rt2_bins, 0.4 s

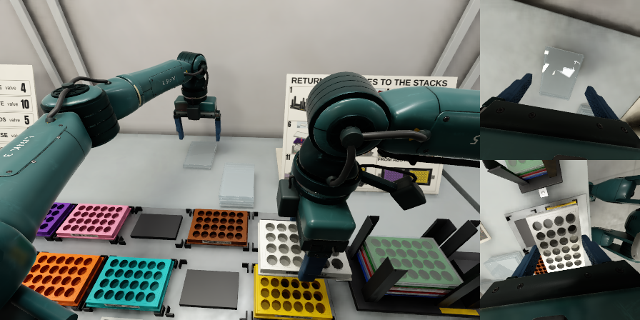R 313 9 141, 0 1 -100, -95 -30 0, 80. L 621 356 67, -2 1 -100, 30 -95 -2, 104. Base. Head 21 39. Camera 110 30 443, 73 27 -62, 35 -94 0

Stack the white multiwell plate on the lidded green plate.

0 158 64 145 128 128 128 94 128 128 128 128 128 128 14 128 128 128 128 128
